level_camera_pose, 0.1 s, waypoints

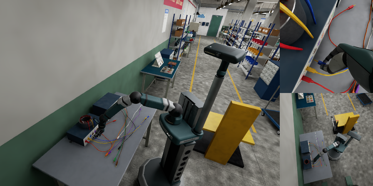R -326 1053 912, -54 70 -47, 36 69 63, 1, tips 17 36 124, 16 58 126, 7 45 63. Base. Camera 1108, 4 51 86, 100 -8 0
R419763478446570453536569563001t500500500i500500500m500500500 B500500500

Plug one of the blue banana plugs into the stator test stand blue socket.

R418763478447570453535569563000t501507498i501492497
